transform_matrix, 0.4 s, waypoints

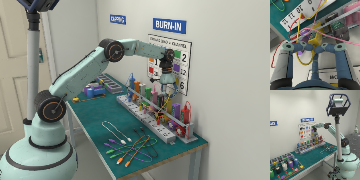R 614 -10 172, 0 -17 -99, 85 51 -9, 7, tips 0 -14 132, 6 4 126, -11 8 133. Base. Camera -126 -939 683, 45 81 -37, 87 -49 -1
matrix: -0.519 0.854 -0.001 0.614 0.842 0.512 -0.171 -0.010 -0.146 -0.089 -0.985 0.172; gripper: 0.007; thumb: 0.000 -0.014 0.132; index: 0.006 0.004 0.126; middle: -0.011 0.008 0.133
base: 0.000 0.000 0.000

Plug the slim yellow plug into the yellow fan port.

matrix: -0.457 0.890 -0.014 0.612 0.879 0.448 -0.163 -0.007 -0.139 -0.086 -0.987 0.168; gripper: 0.000; thumb: 0.000 -0.006 0.127; index: 0.007 0.003 0.126; middle: -0.001 -0.002 0.124
base: 0.000 0.001 0.000
